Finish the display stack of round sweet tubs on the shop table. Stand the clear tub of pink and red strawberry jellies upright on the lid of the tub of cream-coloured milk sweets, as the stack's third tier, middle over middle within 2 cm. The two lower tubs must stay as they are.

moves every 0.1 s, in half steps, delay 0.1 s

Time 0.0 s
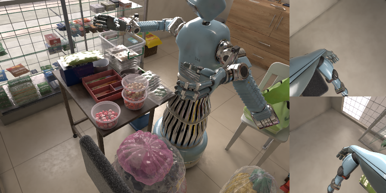C541 R454609529497489401405470507108t516523626i525655627m507655627r489656622l472656603e555635609 L541588381406490532532503595108t516477626i525345627m507345627r489344622l472344603e647649397

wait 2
R500502500
Re500494500 L500502500e504500509
Re500490500 Le507498516
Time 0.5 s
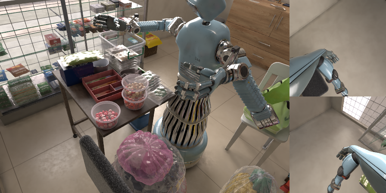C541 R454609529497489401405470507108t516523626i525655627m507655627r489656622l472656603e554635609 L541588381406490532532503595108t516477626i525345627m507345627r489344622l472344603e647649397

Re500488500 Le506496520
R500502500e500488500 Le507496522
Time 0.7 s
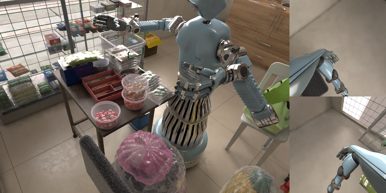C541 R454609529497489401405470507108t516523626i525655627m507655627r489656622l472656603e554634609 L541588381406490532532503595108t516477626i525345627m507345627r489344622l472344603e647649398

Re500484500 Le509494526
Re502480500 Le510492529
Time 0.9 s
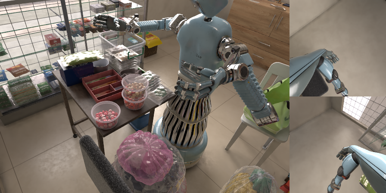C541 R454609529497489401405470507108t516523626i525655627m507655627r489656622l472656603e555633609 L541588380406490532532503595108t516477626i525345627m507345627r489344622l472344603e648649401

Re500478500 Le510490531
Re500476500 Le512488531
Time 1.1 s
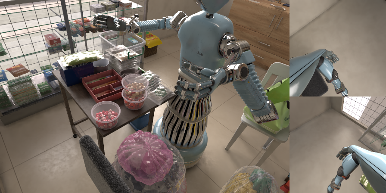C541 R454609529497488401405470507108t516523626i525655627m507655627r489656622l472656603e555631609 L541588381406490532532503595108t516477626i525345627m507345627r489344622l472344603e649648404

Re500474500 Le511486533
Re500472500 Le511484533
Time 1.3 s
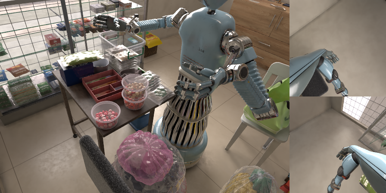C541 R454609529497488401405470507108t516523626i525655627m507655627r489656622l472656603e555629609 L541589381406490532532503595108t516477626i525345627m507345627r489344622l472344603e650646407

Re500472500 Le511482533
Re498474498 Le511480533
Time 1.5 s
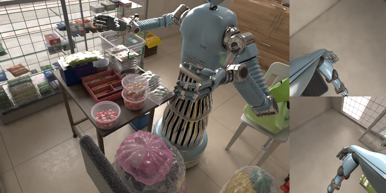C541 R454609529497488401405470507108t516523626i525655627m507655627r489656622l472656603e555626609 L541589380406490532532503595108t516477626i525345627m507345627r489344622l472344603e651645411

Re498472498 Le511478533
Re498470498 Le512476531
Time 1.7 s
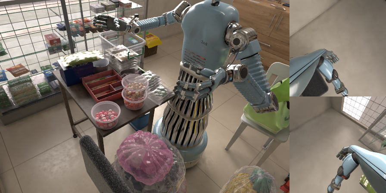C541 R454609529497488401405470507108t516523626i525655627m507655627r489656622l472656603e555623609 L541589380406490532532503595108t516477626i525345627m507345627r489344622l472344603e652643414

Re498472498 Le510476529
Re498476498 Le509478526
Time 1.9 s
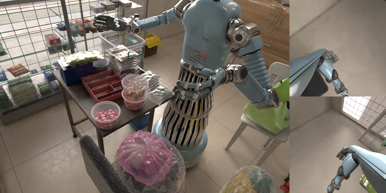C541 R454609529497488401405470507108t516523626i525655627m507655627r489656622l472656603e554620608 L541589381406490532532503595108t516477626i525345627m507345627r489344622l472344603e654640418

Re498478498 Le507480522
R500498500e498482498 L500498500e504482517
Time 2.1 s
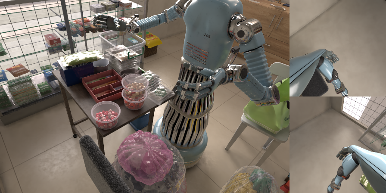C541 R454609529497489401405470507108t516523626i525655627m507655627r489656622l472656603e554617608 L541589380406490532532503595108t516477626i525345627m507345627r489344622l472344603e655638421

Re498484498 Le505484515
hold
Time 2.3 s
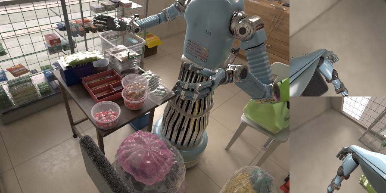C541 R454609529497489401405470507108t516523626i525655627m507655627r489656622l472656603e554615608 L541589381406490532532503595108t516477626i525345627m507345627r489344622l472344603e655636423

R502498500e500490500 L502498500e503490507
Le503492507
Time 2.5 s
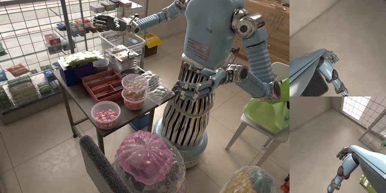C541 R454609529497489401405470507108t516523626i525655627m507655627r489656622l472656603e554614607 L541589381406490532532503595108t516477626i525345627m507345627r489344622l472344603e656634424

hold
hold
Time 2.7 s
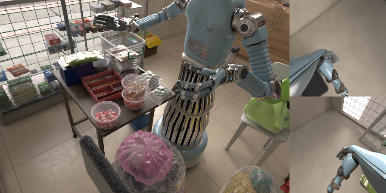C541 R454609529497489401405470507108t516523626i525655627m507655627r489656622l472656603e554613607 L541588381406490532532503595108t516477626i525345627m507345627r489344622l472344603e656633425

hold
hold
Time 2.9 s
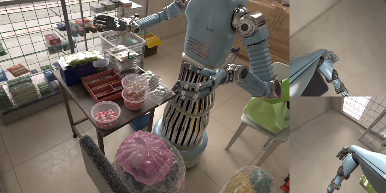C541 R454609529496489401405470507108t516523626i525655627m507655627r489656622l472656603e554613607 L541589381406490532532503595108t516477626i525345627m507345627r489344622l472344603e656633425

R499502485506494499500 L491504504497502495500
R495506468513488499500 L480510508496504491500
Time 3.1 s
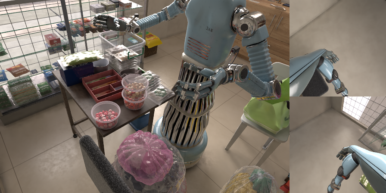C541 R454609529497489401405470507108t516523626i525655627m507655627r489656622l472656603e554613607 L541589381406490532532503595108t516477626i525345627m507345627r489344622l472344603e656633425

R492512451518484500500 L466520513493506486500
R491516439522482501500 L457526517489508483500
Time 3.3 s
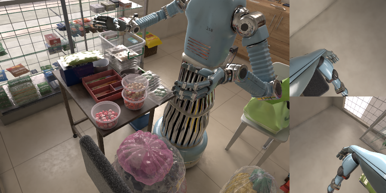C541 R454610526501493400404471501108t516523626i525655627m507655627r489656622l472656603e550611608 L539590381406494533533503594108t516477626i525345627m507345627r489344622l472344603e655633424

R490520426527478500500 L451536520488510481500
R488526415531478501500 L444544523488510479500
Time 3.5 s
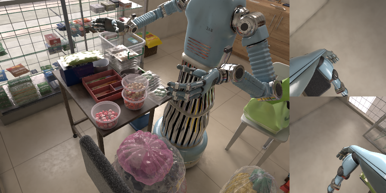C541 R454612519508501400405471492108t516523626i525655627m507655627r489656622l472656603e544608608 L534593383407501536536505593108t516477626i525345627m507345627r489344622l472344603e653632421

R489530410532478503500 L440552524489510477500
R490536406532480503500 L437558525487512475500
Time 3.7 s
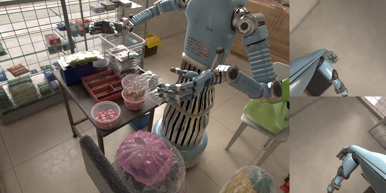C541 R453615510516512402406472481108t516523626i525655627m507655627r489656622l472656603e535604606 L528598386409510539540506591108t516477626i525345627m507345627r489344622l472344603e650631418

R489538401532480503500 L437562527487512475500e460486467
R489542401532482505500 L435568527487510475500e455490472
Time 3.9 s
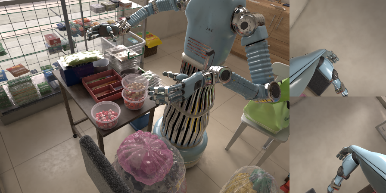C541 R452620500524523406408474470108t516523626i525655627m507655627r489656622l472656603e526601603 L521605389412520543545506589108t516477626i525345627m507345627r489344622l472344603e646630415

R488544403531484507500 L435570527487510475500
R490546404531484507500 L437572527485512476500
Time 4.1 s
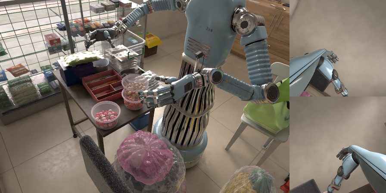C541 R451625489530534411411476460108t516523626i525655627m507655627r489656622l472656603e517599597 L514613392416530545548506587108t516477626i525345627m507345627r489344622l472344603e641629412

R490548404532486505500 L437576527485512476500
R490552404532488505500 L437580527487512475500
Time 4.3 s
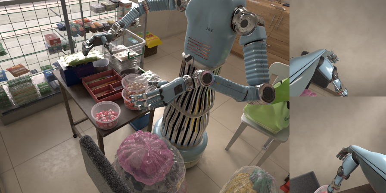C541 R450631479535545418415479452108t516523626i525655627m507655627r489656622l472656603e509597590 L507621395421540546553506585108t516477626i525345627m507345627r489344622l472344603e636629410

R492556406529488506500 L439582526487512475500
R493560408529488506500 L441582526487512475500
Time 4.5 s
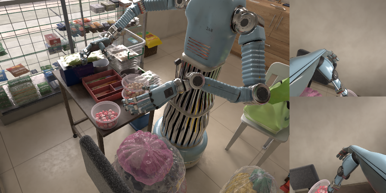C541 R449637469538554425418483446108t516523626i525655627m507655627r489656622l472656603e501595582 L500631398427549548557506582108t516477626i525345627m507345627r489344622l472344603e629628409

R495564411532488505500 L443584524486512472500e434490492
R494568415532486505500 L444586523486510472500e432486493
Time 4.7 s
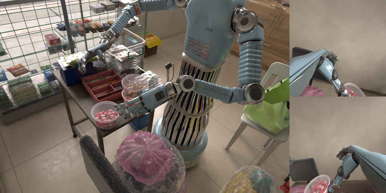C541 R449644460540562433421487440108t516523626i525655627m507655627r489656622l472656603e494594572 L494640401434558548561504579108t516477626i525345627m507345627r489344622l472344603e622628409

R494566425529488506500 L451580520485510474500
R495560438527490506500 L459572518487510477500
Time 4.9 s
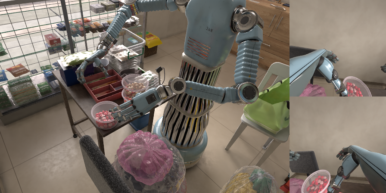C541 R448652451543570443424493435108t516523626i525655627m507655627r489656622l472656603e489591560 L488650403443567547565502576108t516477626i525345627m507345627r489344622l472344603e615627408

R500550455523490505500 L470558514488510479500
R499538467518492504500 L479542510491508484500
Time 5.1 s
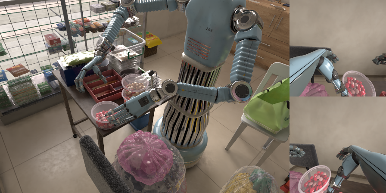C541 R447660444544576452427498431108t516523626i525655627m507655627r489656622l472656603e485589549 L484659405451574546568500573108t516477626i525345627m507345627r489344622l472344603e608626408

R500522484 L490520506
L497506503498500498500
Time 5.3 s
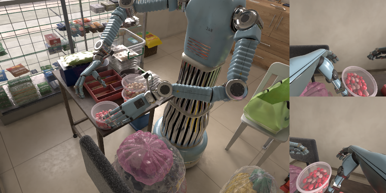C541 R447664441545579458430502429108t516523626i525655627m507655627r489656622l472656603e484587541 L482664406457578545571498571108t516477626i525345627m507345627r489344622l472344603e604624408

hold
hold
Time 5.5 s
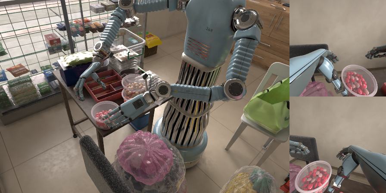C541 R447665440544580459430503429108t516523626i525655627m507655627r489656622l472656603e484587539 L481665406458579545571497571108t516477626i525345627m507345627r489344622l472344603e603624409

R499514494t500505500i500494500m500494500r500494500l500497503 L500512492t500495500i500506500m500506500r500506500l500503503
R501528488t500509502i500488500m500488500r500488500l500491503 L501528488t500491502i500512500m500512500r500512500l500509503
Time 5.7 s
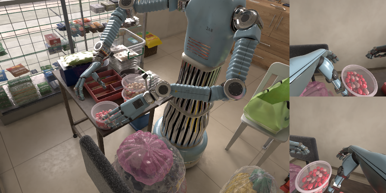C541 R447665440544580459430503429108t516523626i525655627m507655627r489656622l472656603e484587539 L481665406458579544571497571108t516477626i525345627m507345627r489344622l472344603e603624409

R503542486t500510501i500488500m500488500r500488500 L500542492t500490501i500512500m500512500r500512500
R507546487t500510500i500488500m500488500r500488500l500488500 L498548500t500490500i500512500m500512500r500512500l500512500
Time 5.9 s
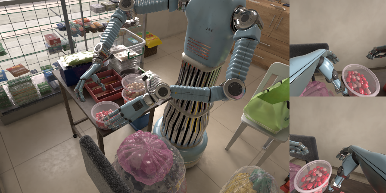C541 R447668439544580459430503429104t516528627i525648627m506648627r489649622l472651606e485590537 L481668405458579545571497571104t516472627i525352627m506352627r489351622l472349607e603625409

R511552488t500512500i500488500m500488500r500488500l500489499 L492552507t500488500i500512500m500512500r500512500l500511499
R513552487i500488500m500488500r500488500l500489499 L487552512i500512500m500512500r500512500l500511499
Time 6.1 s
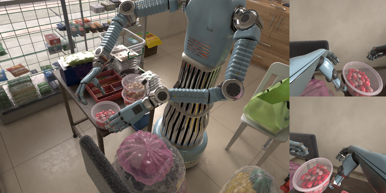C541 R448673438544580459430503429090t516534628i525640627m506641627r489641622l472644607e486594535 L481673405458579545571497571090t516466628i525360627m506359627r489359622l472356607e602627411

R518548483i500488500m500488500r500488500l500489499 L484548517i500512500m500512500r500512500l500511499
R520542482t500505499i500495500m500495500r500495500l500495500 L483540521t500495499i500505500m500505500r500505500l500505500
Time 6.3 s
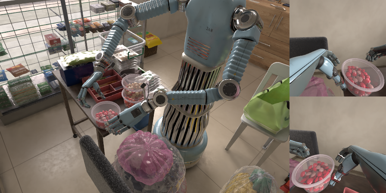C541 R449679436544580459430503429076t516539629i525632627m506632627r489633622l473635606e488599532 L480679406458579545571497571076t516461629i525368627m506368627r489367622l473365606e600629414

R520532482t500508500i500495500m500495500r500495500l500495500 L484530519t500492500i500505500m500505500r500505500l500505500
R516524485t500511500m500496500 L487522513t500489500m500504500
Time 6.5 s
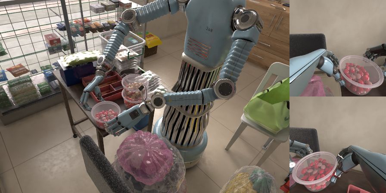C541 R451684434544580459430503429067t516543628i525626627m506626627r489627622l473629606e489604530 L478684408458579545571497571067t516457628i525374627m506374627r489373622l473371606e597631418

R513514488t500504500i500499500m500499500r500495500l500495500 L489514512t500496500i500501500m500501500
R512508490t500498500i500498500r500496500l500496500 L491508512i500505500m500502500r500501500
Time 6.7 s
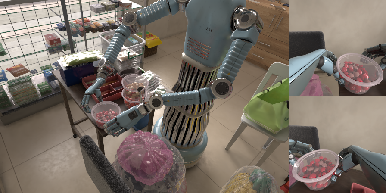C541 R452687433544580459429503429060t516548628i525625627m506624627r489625622l473627606e491606529 L476686409458579544570497571059t516451628i524375627m506376627r489375622l473373606e595631420

Rt501500500i500496500m500501500 Lt501497500i500507500m500503500
R510500492t501505501i500493501m500498500 Lt501492500i500510500m500505499
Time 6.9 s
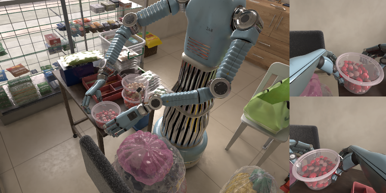C541 R453688433544580459429502429060t515549628i524626627m506624627r489622622l473624606e491607528 L476688409458579544570497571058t515450628i524375627m506376627r489376622l473373606e595632421

R510500492 Lt501491500
Rt501508500i500491500m500495499r500497500l500497500 Lt501495500i500508500m500502500r500508500l500507500
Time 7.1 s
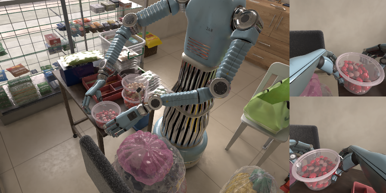C541 R453688433544580459429502430059t515549628i524625627m506624627r489621622l473624606e491607528 L476688409458580544570497571055t515449628i524376627m506379627r489376622l473373606e594632421

Rm500496500 Lt501495500i500505500m500499500r500501500l500501500
Rt502507500i500491500m500497500r500497500l500497500 Lt501496501i501504501m500498501r500498500l500498500
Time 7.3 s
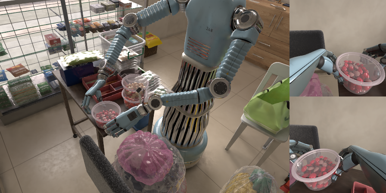C541 R452688433543580459429502430055t515551628i524624627m506622627r489620622l473623606e491607528 L476688409458580544570497572050t515446628i524377627m506381626r489378622l472376606e594632422

R510496492t502507500i500490500m500497500r500496500l500496500 L494494511t502499500i501507500m500502500r500506500l500507500
R512484492t502506500i500491500 L494482511t502500500i501506500r500509500e498492489
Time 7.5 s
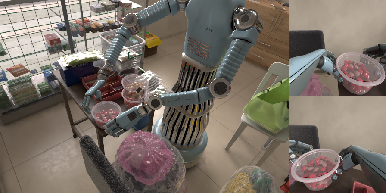C541 R452688433543580459429502430052t514553628i524623627m506619627r489618622l473621606e491608528 L476688409458580544570497571050t514446628i524378627m506380627r489378622l472375606e594632421

R512468492t502504500i500492500 L494464511t502500500m500502500
R512444492t502502500i500494500 L495440511t502500500
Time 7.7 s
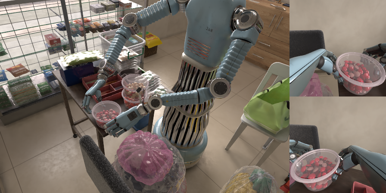C541 R453687433543580459429502430050t514553628i524622627m506617627r489615622l473618606e491607529 L476687409459580544570497572050t515447628i524379627m506382627r489385622l472383606e595632421

R515426495t502501500i500495500m500501500 L499424514i500504500
R518410500t502500500i500496500 L502408519
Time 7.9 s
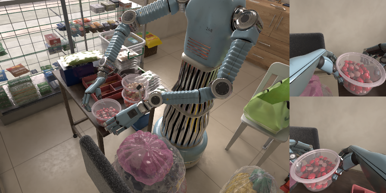C541 R453682433543580459429502430050t514553628i524621627m506617627r489615622l473617606e489603532 L476682409459580544570497572050t515448628i524379627m506382627r489387622l472384606e596630418

R521402505m500502500 L505398524t502500500
R528400512t502499500i501497500 L510396529502504502500i501503500e514472466
